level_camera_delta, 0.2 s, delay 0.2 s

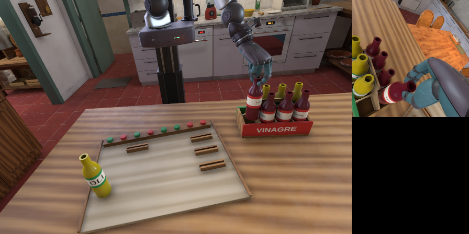R 258 315 620, 1 100 -1, 57 -2 -82, 16, tips 15 30 124, 23 60 126, 6 61 126, -10 43 56, -22 42 51. Base. Camera 559, -7 58 81, 99 12 0

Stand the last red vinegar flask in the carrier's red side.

R501505500500500500485t501522493i498490496m499487494r500500500l500500500
